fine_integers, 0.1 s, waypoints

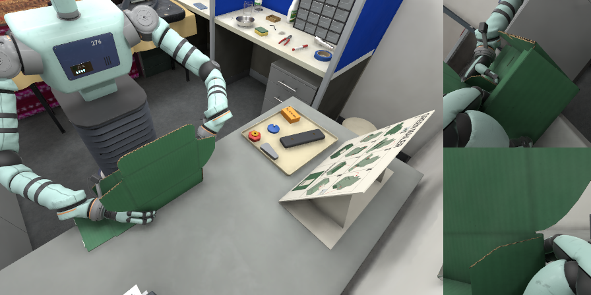R 599 -102 838, 14 84 -52, 95 4 32, 54, tips 16 6 101, 18 72 105, 3 72 105. L 546 99 840, 9 -12 -99, 3 99 -12, 10, tips 14 -37 103, 17 -59 105, 4 -60 104. Base. Camera 969 -150 1484, -49 44 -75, 65 76 3
59850,-10237,83841,-14955,-18580,-11661,5418,1639,551,10099,1758,7250,10527,328,7210,10484,54557,9924,84006,326,30445,-1874,975,1352,-3712,10281,1746,-5896,10481,356,-5997,10357,0,0,0

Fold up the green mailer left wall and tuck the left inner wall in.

59817,-10329,82900,-14972,-18791,-11671,5917,-1156,45,9590,1769,7221,10526,331,7224,10487,54976,9737,84111,410,29462,-1700,500,1360,-3960,10221,1747,-5645,10481,356,-5649,10358,-105,24,0
